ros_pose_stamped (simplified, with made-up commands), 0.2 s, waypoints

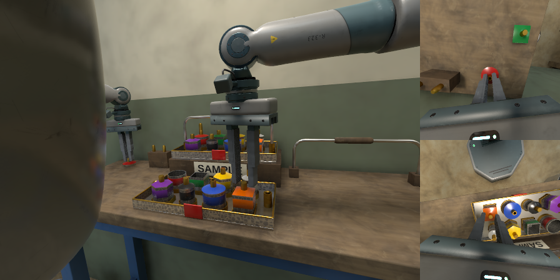R 434 -176 87, 0 -1 -100, 40 92 0, 28. L 734 334 37, 0 0 -100, -15 99 0, 13. Camera 30 -207 256, 95 24 -20, 23 -97 -6
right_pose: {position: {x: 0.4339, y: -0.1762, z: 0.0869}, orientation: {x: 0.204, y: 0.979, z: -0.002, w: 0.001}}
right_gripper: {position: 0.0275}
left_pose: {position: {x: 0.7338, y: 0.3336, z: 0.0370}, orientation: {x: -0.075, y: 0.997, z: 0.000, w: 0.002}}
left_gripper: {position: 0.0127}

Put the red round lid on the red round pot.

right_pose: {position: {x: 0.4721, y: -0.2301, z: 0.1264}, orientation: {x: 0.332, y: 0.943, z: 0.015, w: 0.008}}
right_gripper: {position: 0.0391}
left_pose: {position: {x: 0.6908, y: 0.2672, z: 0.0693}, orientation: {x: -0.074, y: 0.997, z: 0.002, w: 0.000}}
left_gripper: {position: 0.0004}
